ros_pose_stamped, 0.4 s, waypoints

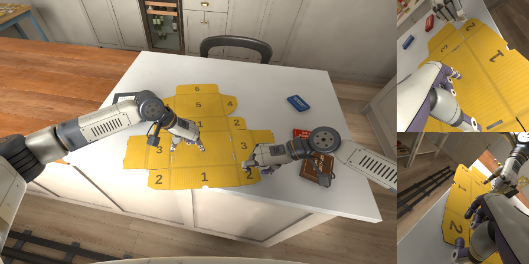R 403 -184 24, 1 23 -97, 5 97 23, 23, tips 16 20 107, 17 72 107, 6 44 74, -10 40 65, -21 39 59. L 487 37 33, 0 4 -100, -3 100 4, 65, tips 15 8 124, 15 -101 125, 6 -44 74, -10 -40 66, -21 -39 60. Base. Head 0 52. Camera 126 -1 592, 62 0 -79, 0 -100 0
right_pose: {position: {x: 0.4029, y: -0.1842, z: 0.0237}, orientation: {x: 0.027, y: 0.993, z: 0.114, w: 0.003}}
right_gripper: {position: 0.0228}
right_thumb: {thumb_x: 0.0158, thumb_y: 0.0202, thumb_z: 0.1073}
right_index: {index_x: 0.0167, index_y: 0.0723, index_z: 0.1069}
right_middle: {middle_x: 0.0061, middle_y: 0.0437, middle_z: 0.0735}
right_ring: {ring_x: -0.0099, ring_y: 0.0402, ring_z: 0.0654}
right_little: {little_x: -0.0209, little_y: 0.0391, little_z: 0.0589}
left_pose: {position: {x: 0.4870, y: 0.0369, z: 0.0330}, orientation: {x: 0.017, y: -1.000, z: -0.021, w: 0.002}}
left_gripper: {position: 0.0649}
left_thumb: {thumb_x: 0.0148, thumb_y: 0.0076, thumb_z: 0.1244}
left_index: {index_x: 0.0151, index_y: -0.1010, index_z: 0.1252}
left_middle: {middle_x: 0.0064, middle_y: -0.0436, middle_z: 0.0742}
left_ring: {ring_x: -0.0097, ring_y: -0.0404, ring_z: 0.0665}
left_little: {little_x: -0.0211, little_y: -0.0388, little_z: 0.0597}
base: {forward: 0.0000, left: 0.0000, turn_left: 0.000}
head: {pan: -0.001, tilt: 0.908}

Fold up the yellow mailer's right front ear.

right_pose: {position: {x: 0.4031, y: -0.1837, z: 0.0236}, orientation: {x: 0.027, y: 0.993, z: 0.114, w: 0.003}}
right_gripper: {position: 0.0264}
right_thumb: {thumb_x: 0.0158, thumb_y: 0.0178, thumb_z: 0.1065}
right_index: {index_x: 0.0163, index_y: 0.0758, index_z: 0.1072}
right_middle: {middle_x: 0.0061, middle_y: 0.0437, middle_z: 0.0744}
right_ring: {ring_x: -0.0100, ring_y: 0.0403, ring_z: 0.0661}
right_little: {little_x: -0.0210, little_y: 0.0385, little_z: 0.0591}
left_pose: {position: {x: 0.4919, y: 0.0332, z: 0.0118}, orientation: {x: 0.022, y: -1.000, z: -0.021, w: 0.001}}
left_thumb: {thumb_x: 0.0149, thumb_y: 0.0070, thumb_z: 0.1244}
left_index: {index_x: 0.0152, index_y: -0.1010, index_z: 0.1255}
left_middle: {middle_x: 0.0064, middle_y: -0.0436, middle_z: 0.0743}
left_ring: {ring_x: -0.0097, ring_y: -0.0404, ring_z: 0.0660}
left_little: {little_x: -0.0206, little_y: -0.0387, little_z: 0.0592}
